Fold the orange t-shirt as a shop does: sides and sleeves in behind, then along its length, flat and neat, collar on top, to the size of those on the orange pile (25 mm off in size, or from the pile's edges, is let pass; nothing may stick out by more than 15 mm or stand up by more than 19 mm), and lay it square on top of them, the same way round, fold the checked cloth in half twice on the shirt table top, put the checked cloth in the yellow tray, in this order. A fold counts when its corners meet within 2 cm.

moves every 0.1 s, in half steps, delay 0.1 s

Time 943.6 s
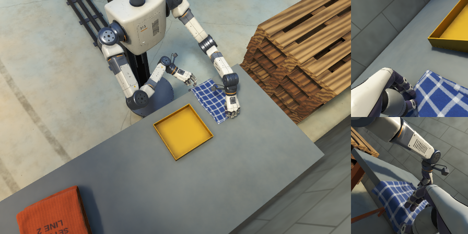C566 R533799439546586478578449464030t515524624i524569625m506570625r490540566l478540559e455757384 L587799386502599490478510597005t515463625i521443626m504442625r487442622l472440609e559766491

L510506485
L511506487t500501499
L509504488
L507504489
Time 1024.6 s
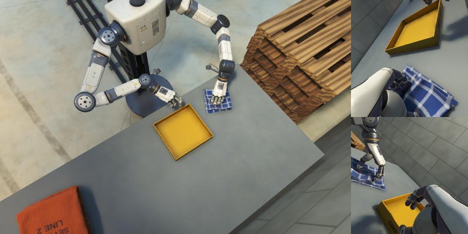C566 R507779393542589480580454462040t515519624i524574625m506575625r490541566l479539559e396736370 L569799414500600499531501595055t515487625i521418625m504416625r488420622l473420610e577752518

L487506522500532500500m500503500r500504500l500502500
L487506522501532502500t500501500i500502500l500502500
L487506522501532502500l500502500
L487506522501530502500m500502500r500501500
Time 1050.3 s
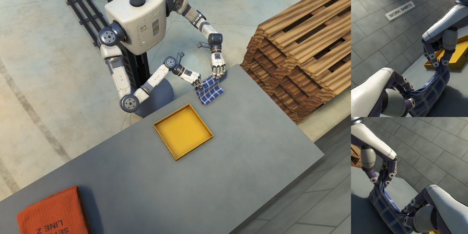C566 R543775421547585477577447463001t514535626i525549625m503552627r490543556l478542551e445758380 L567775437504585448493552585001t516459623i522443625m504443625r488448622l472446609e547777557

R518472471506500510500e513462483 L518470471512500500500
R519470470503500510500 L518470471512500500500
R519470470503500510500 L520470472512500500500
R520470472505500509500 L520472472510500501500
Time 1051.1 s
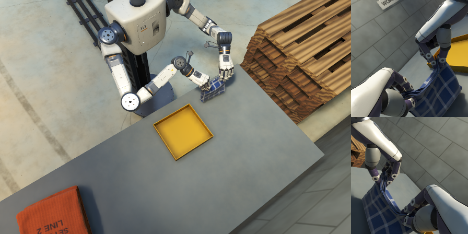C566 R551763410535592483583461460001t514535626i525549625m503552627r490543556l478542551e450745375 L575764426503592462493538592001t516459623i522443625m504443625r488448622l472446609e562771536

R510464478503500505500 L510462478507500500500
R507460480503500505500 L508462479507500500500
R505462481501500506500e506466490 L506462483
R504466486 L504466486504500500500
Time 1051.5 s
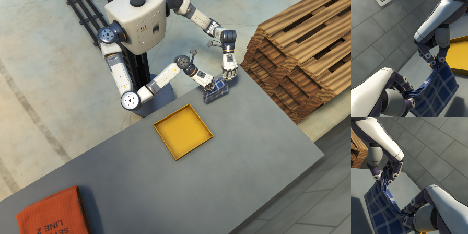C566 R553756405531594486585466459001t515535626i525549625m506552627r490543556l478542551e452740374 L577756422503594467493533594001t516459623i522443625m504443625r488448622l472446609e568766527

R503472489500500504500 L501472490
R502480492 L503480494
R500486493501500502500 L502486496502500499500
hold
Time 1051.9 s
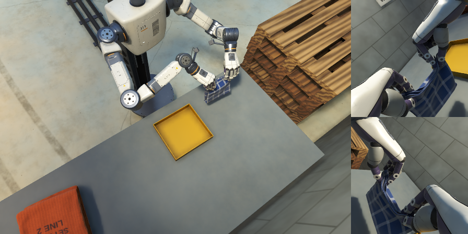C566 R554750403528595486585468459001t515535626i525549625m506552627r490543556l478542551e453735373 L577751419503595469493531595001t516459623i522443625m504443625r488448622l472446609e570763522

hold
hold
hold
hold
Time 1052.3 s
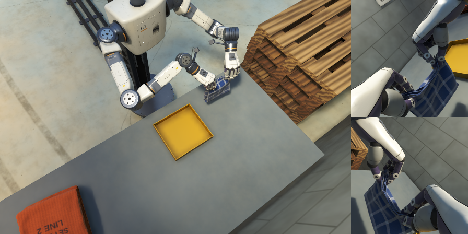C566 R554749403528595487585469459001t515535626i525549625m506552627r490543556l478542551e453734372 L577750419503595469493531595001t516459623i522443625m504443625r488448622l472446609e571762521

hold
hold
R497500495 L499500494
R493500488 L495500487
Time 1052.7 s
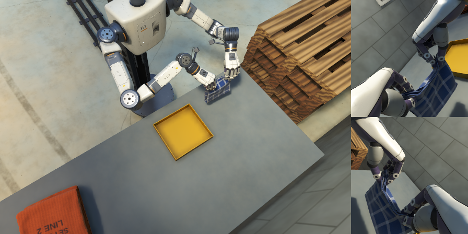C566 R554749403528595487585469459001t515535626i525549625m506552627r490543556l478542551e453734372 L577750419503595469493531595001t516459623i522443625m504443625r488448622l472446609e571762521

R490498478 L490500478
R485498471 L486498473501498502500
R484498465 L484498465
R481498460 L482496457
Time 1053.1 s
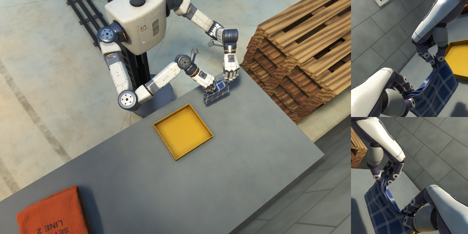C566 R552749399528595487585469459001t515535626i525549625m506552627r490543556l478542551e450734371 L576750415503595469493531595001t516459623i522443625m504444625r488448622l472446609e570762517

R479498457 L478498455
R478498455 L478496455
R478498455501500502500e459488485 L478498455
R478498455 L478498455
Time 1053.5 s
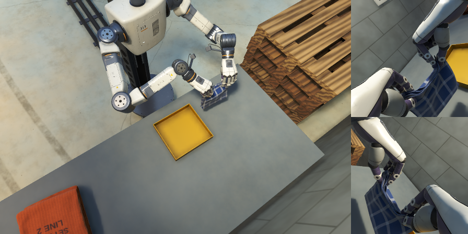C566 R548749390528595486585469459001t515535626i525549625m506552627r490543556l478542551e443734369 L572749406502595470492530595001t516459623i522443625m504444625r488448622l472446609e569761508

R478498455 L476500456
R476498456 L476500456
R476498456 L476498456
R476500456 L477498458
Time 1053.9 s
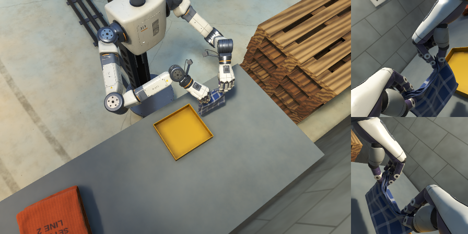C566 R544748381528595487586469459001t515535626i525549625m506552627r490543556l478542551e435732366 L567749397502595470492530595001t516459623i522443625m504444625r488448622l472446609e567760500

R476500456 L477498458
R476500456 L478502455
R475500454 L478500455
R476500456 L476500456
